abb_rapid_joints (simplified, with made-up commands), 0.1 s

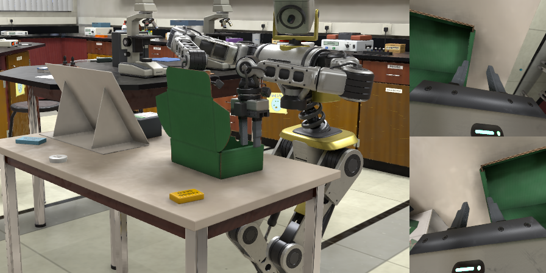R joints 106 14 -105 89 104 -83 69, 441 -23 100, 1 -7 -100, -6 100 -7, 42. L joints 86 55 -80 108 88 -101 56, 424 251 99, -1 7 -100, -6 100 7, 42. Torso joints 308. Base. Camera 1382 1453 454, -54 -81 -22, -83 55 1
T_ROB_R: MoveAbsJ [105.5,13.7,-104.9,89.3,103.9,-83.0,69.0], v10, fine, tool0;
T_ROB_R: g_MoveTo 41.5;
T_ROB_L: MoveAbsJ [85.9,54.5,-80.0,107.9,87.6,-100.5,56.4], v10, fine, tool0;
T_ROB_L: g_MoveTo 42.4;
Set_torso [308.3];
Set_base [0.0,0.0,0.0];

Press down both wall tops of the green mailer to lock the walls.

T_ROB_R: MoveAbsJ [105.5,13.8,-104.8,89.4,103.9,-83.0,69.0], v10, fine, tool0;
Set_base [-0.1,0.0,0.0];
